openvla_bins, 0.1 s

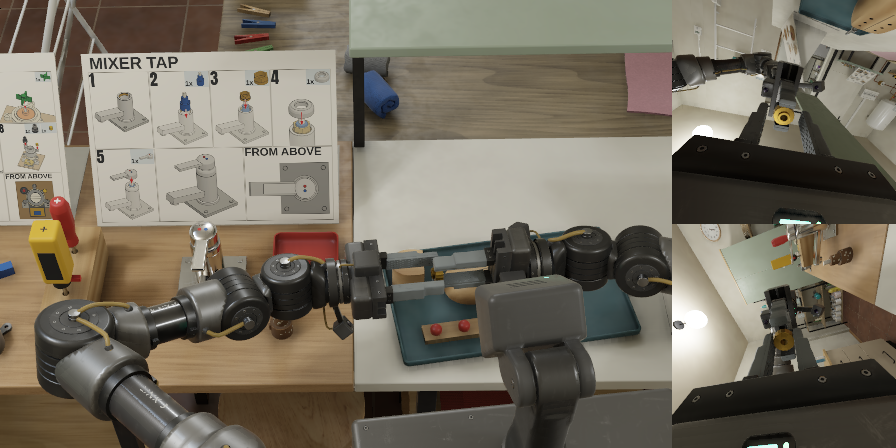R 151 69 1534, -99 10 -4, 4 70 72, 26. L 138 70 1533, 99 -9 5, -10 -71 69, 44. Base. Camera 1409, -3 -65 -76

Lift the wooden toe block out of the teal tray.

134 127 129 128 128 128 0 122 129 128 128 128 128 103 128 128 128
